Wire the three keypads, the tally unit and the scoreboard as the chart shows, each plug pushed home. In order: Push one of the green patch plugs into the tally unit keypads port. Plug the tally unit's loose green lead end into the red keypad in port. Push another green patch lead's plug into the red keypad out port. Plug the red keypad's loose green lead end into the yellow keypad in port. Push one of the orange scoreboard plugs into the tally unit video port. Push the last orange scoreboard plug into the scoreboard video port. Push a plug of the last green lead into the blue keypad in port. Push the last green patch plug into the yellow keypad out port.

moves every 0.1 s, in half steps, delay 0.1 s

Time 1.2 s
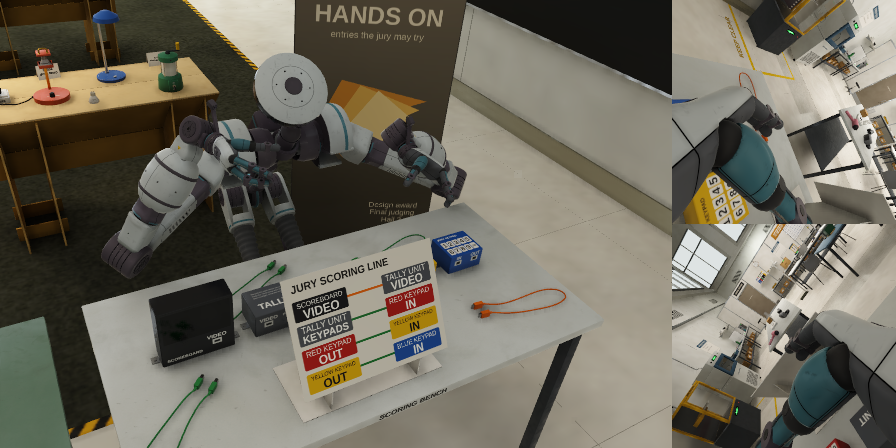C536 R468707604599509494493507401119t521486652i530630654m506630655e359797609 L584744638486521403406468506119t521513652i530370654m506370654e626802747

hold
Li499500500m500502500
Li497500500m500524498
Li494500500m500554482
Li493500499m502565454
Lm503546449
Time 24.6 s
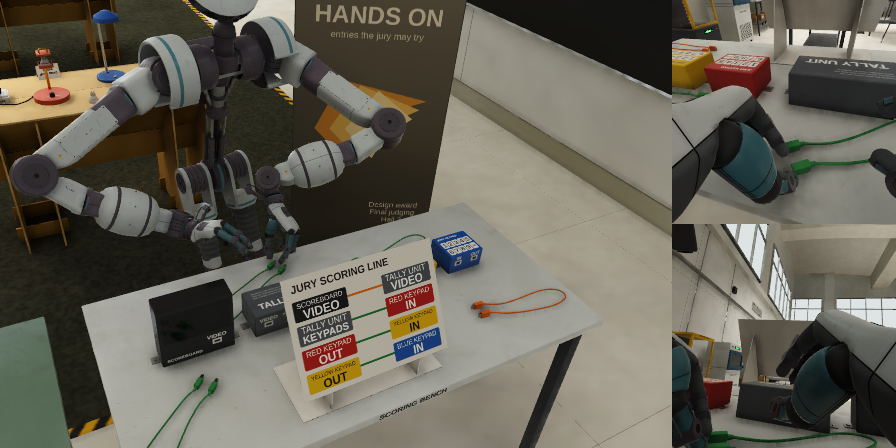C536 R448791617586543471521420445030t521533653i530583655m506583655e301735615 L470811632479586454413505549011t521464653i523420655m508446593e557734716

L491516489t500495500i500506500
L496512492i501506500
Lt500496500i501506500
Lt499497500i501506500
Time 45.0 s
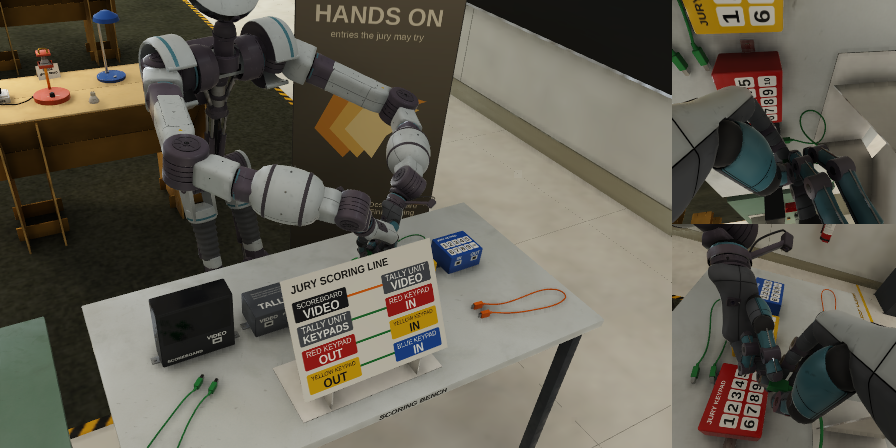C536 R541769589484596522595509529015t521540653i530576655m506575654e416700586 L542770596449499414514401492000t522456653i524427655m509445581e569731753

Rt499500500i500501500m500495500
Rt500504499i500496499m500499500
Rt501514496i500489497m500496498
Rt502522493i499484495m500494497
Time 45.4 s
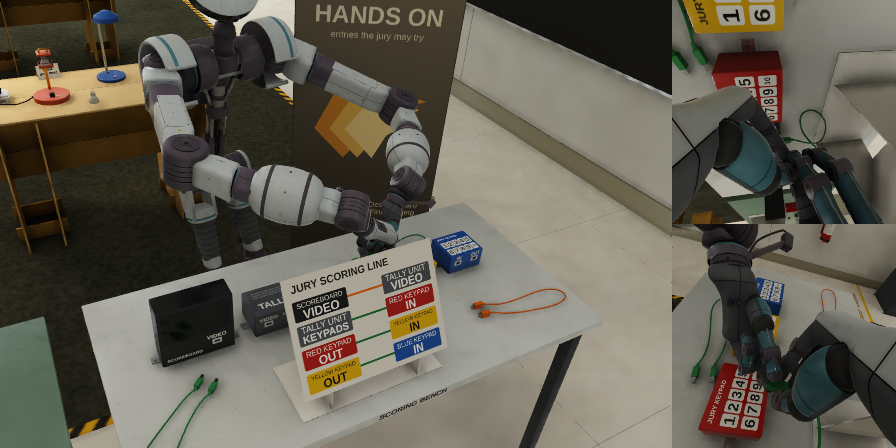C536 R541769589484596522595509529012t521541654i530576655m506572655e415701586 L541771596449500414514401492000t522456653i524427655m509445581e569731753

Rt502524491i499483494m500493496
R500500500
Rm500493497
hold
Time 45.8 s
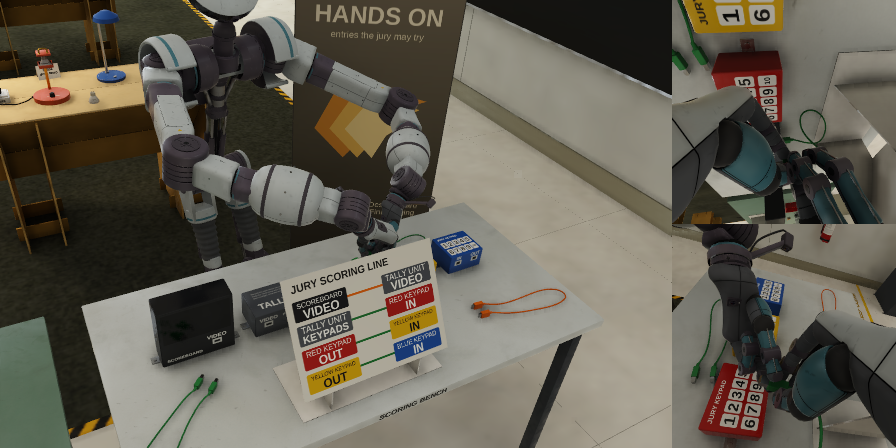C536 R541769589484596522595509529008t521544653i530573655m506571654e415701586 L541770596449500414514401492000t522456653i524427655m509445581e569731753

Rt503523492 Lt501497499i500503499
L501500503t499500500i500501500
Lt500501500i500499500
Lt500501500
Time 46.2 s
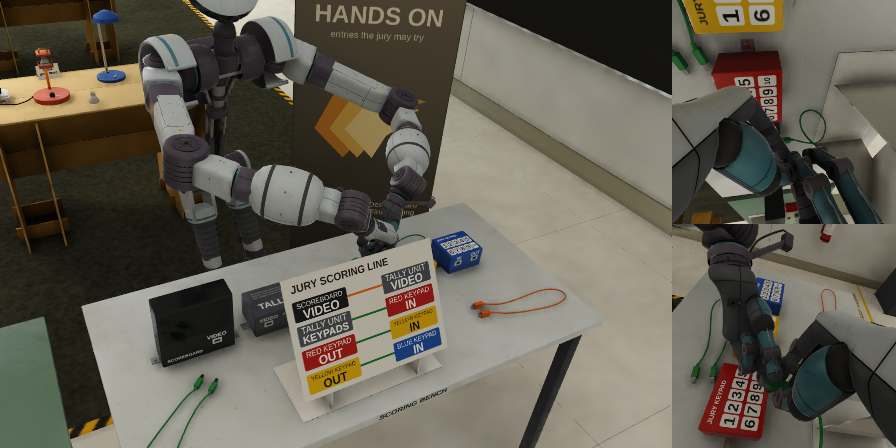C536 R541769589484596522595509529009t521544653i530573655m505571654e416701586 L542771596449499414514401492000t522456653i524426655m509445581e569731753

L504500514501502498500t500501500i500499500
L511498537499502496500t501501500i500499500
L519496551497506489500t500505500i499495500
L524496548496512480500t500507500i499494500m500499504
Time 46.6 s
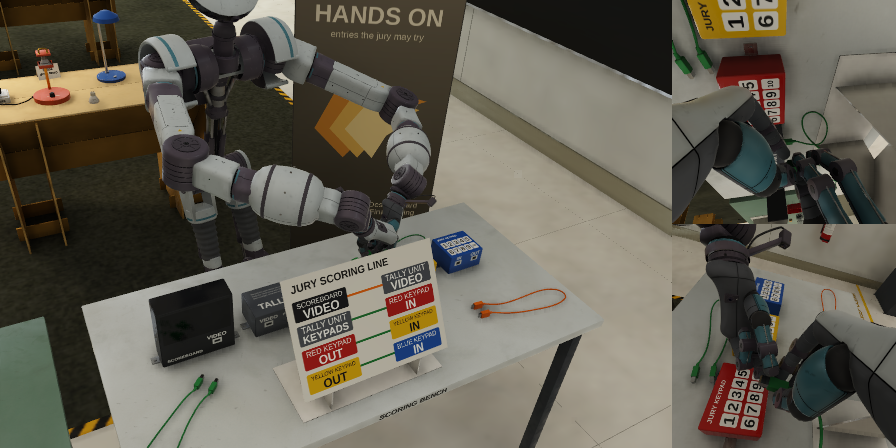C536 R541769589484596522595509529008t521544653i530573655m505571654e415701586 L542770599448500415513401492002t522458654i524425655m509445581e569730756

R501512496499500497500 L523494531497516472500i499496500m500500505
R501538485497502495500 L522496516496518467500
R498568474496502492500 L518498504496518467500t499501500m500500503
R498586468494504492500 L518498504497520465500m500500503
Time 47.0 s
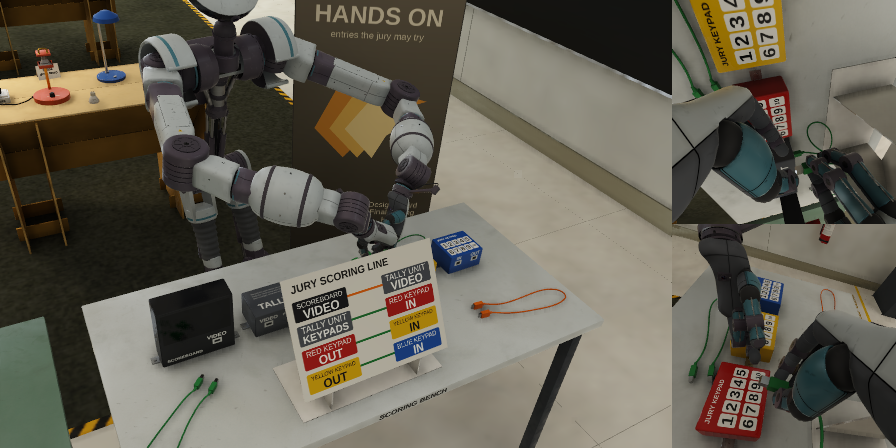C536 R542771588486597522596508528008t521544653i530573655m505571654e415702586 L547770606441508420494400495012t522464654i523419655m509445585e571727761

R500592468492504491500 L520494504495518465500
R503588473492504491500 L521492507495518465500m500500503
R503580480494502492500 L518496508494518466500m500500503
R501572484496502494500 L518494508494518466500
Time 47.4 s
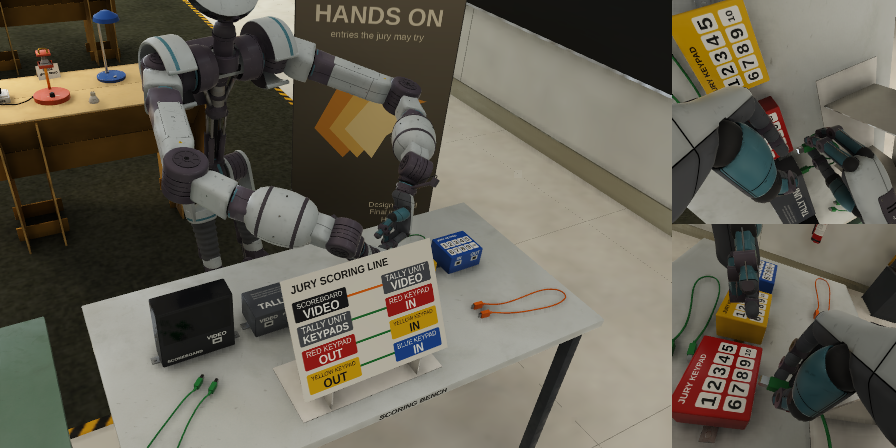C536 R542787582491598519596504526008t521544653i530573655m505571654e414712587 L550770607435518427473404499012t521465654i523419655m509445588e572724761

R501562485495502496500 L516496508494518466500m500500502e506476502
R501552490 L517496506495518465500m500500502
R502534494 L518492504495518465500
L516496508497518465500m500500502
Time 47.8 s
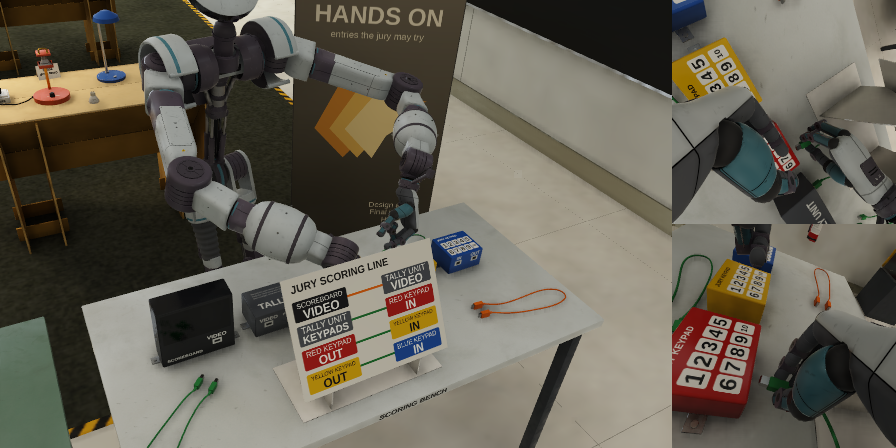C536 R542801579494599516597502525008t521544653i530573655m505571654e415719589 L553769609431531434452413508012t521465654i523419655m509445591e573719761

L516494508496518467500
L516494508494518466500
L515498507495518465500
L515498507495518465500
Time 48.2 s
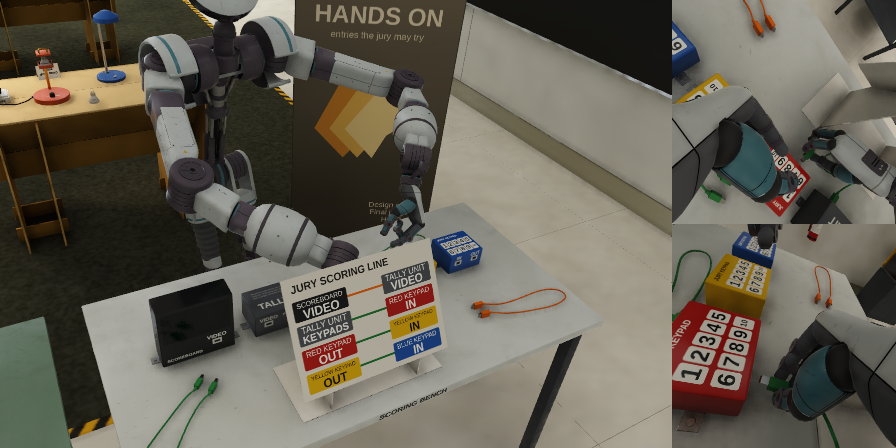C536 R543803578495599515597501525008t521544653i530573655m505571654e416720589 L557769611433547443433429520012t521465654i523419655m509445593e574717762

R500500500 L515494505494518466500
L516494508494518466500
L516496508495518465500
L514496509497518465500
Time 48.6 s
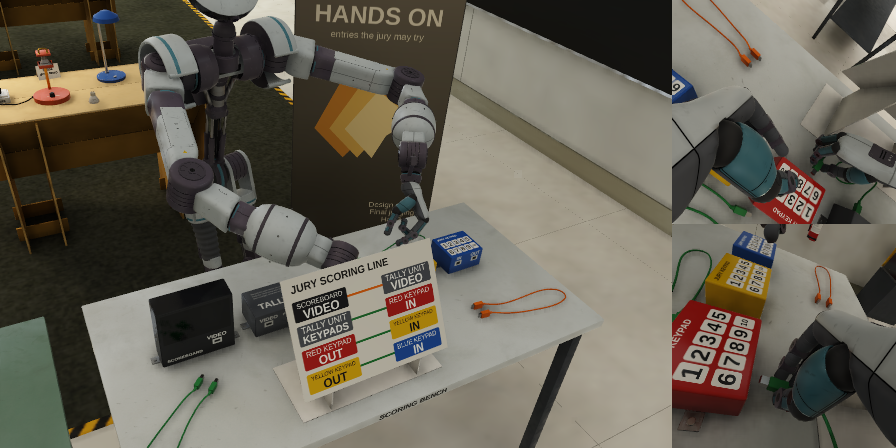C536 R542804578495599515597501525008t521544653i530573655m505571654e416721589 L560768612438559448422445531012t521465654i523419655m509445593e574715764

L513496506496518467500
L513496506494518466500e503486511
L515496507494518466500
L514496509495518465500
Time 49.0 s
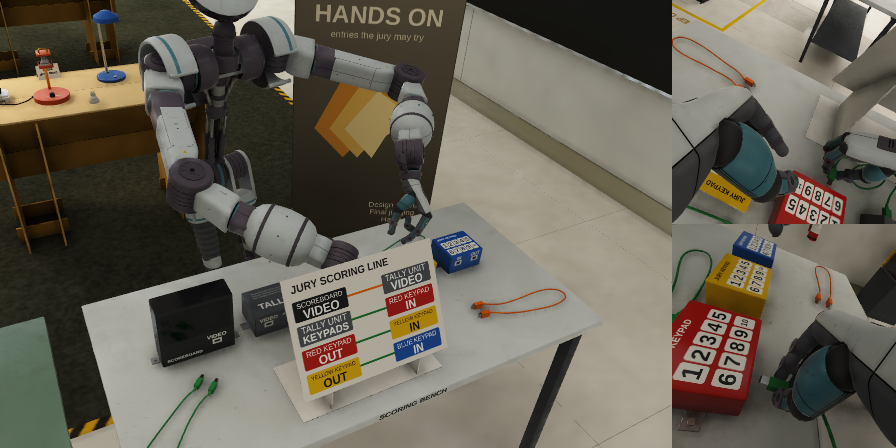C536 R542804578495599515597501525008t521544653i530573655m505571654e416721589 L564768614449573454416469544012t521465654i523419655m509445593e574713766

L514496509494518466500
L512498508494518466500
L512498508496516469500
L510498508497516472500
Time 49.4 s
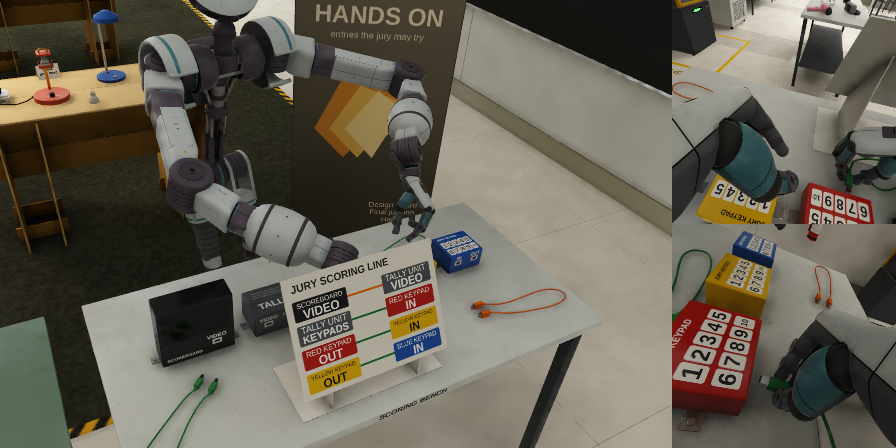C536 R542804578495599515597501525008t521544653i530573655m505571654e416721589 L567768616462582456417491556012t521465654i523419655m509445593e575711769

L511498506497514476500
L509498505496512480500
L507500504496510482500
L505500504497508484500
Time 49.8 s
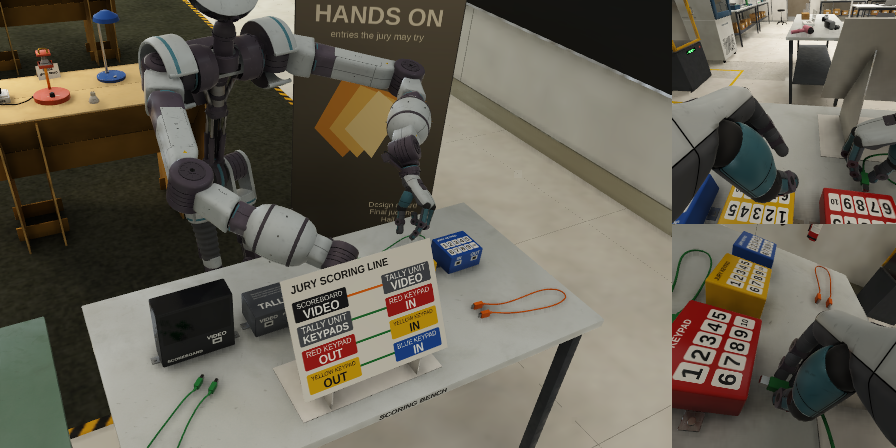C536 R542804578495599515597501525008t521544653i530573655m505571654e416721589 L570768617473586458423507564012t521465654i523419655m509445593e575711771

hold
L502500501499502496500
hold
hold
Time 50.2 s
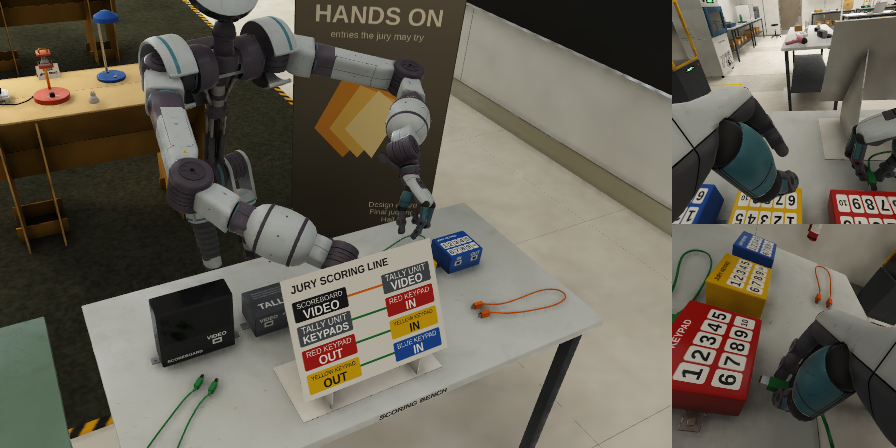C536 R542804578495599515597501525008t521544653i530573655m505571654e416720589 L571768618478588457426513566012t521465654i523419655m509445593e575711772

hold
R497504503503490499500
R494508506505482497500
R492510510505482497500 L500500500
